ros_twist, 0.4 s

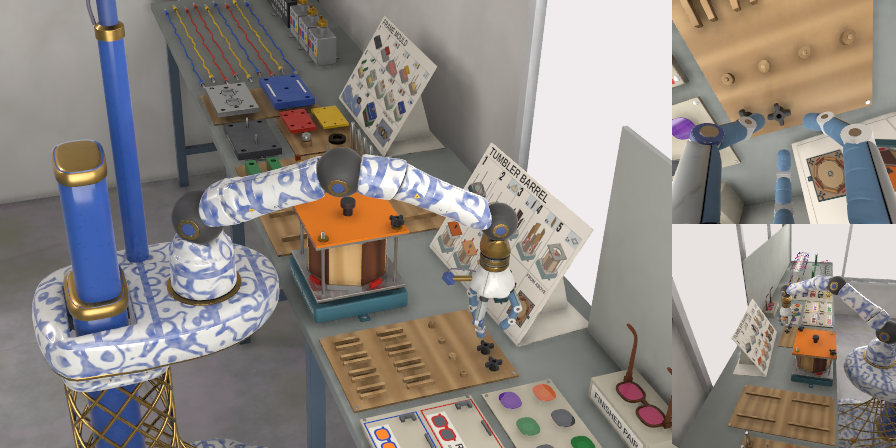R 601 -279 72, 0 0 -100, 74 67 0, 50, tips 0 -33 147, 29 17 147, -29 16 146. Base. Camera -224 -1748 1349, 27 80 -53, 95 -32 0

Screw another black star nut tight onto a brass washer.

twist: {linear: {x: 0.003, y: -0.008, z: -0.061}, angular: {x: 0.00, y: 0.00, z: 0.02}}
gripper: {position: 0.050}
thumb: {thumb_x: 0.000, thumb_y: 0.000, thumb_z: 0.000}
index: {index_x: 0.000, index_y: 0.000, index_z: 0.000}
middle: {middle_x: 0.000, middle_y: 0.000, middle_z: 0.000}
cmd_vel: {linear: {x: 0.000, y: 0.000}, angular: {z: 0.000}}
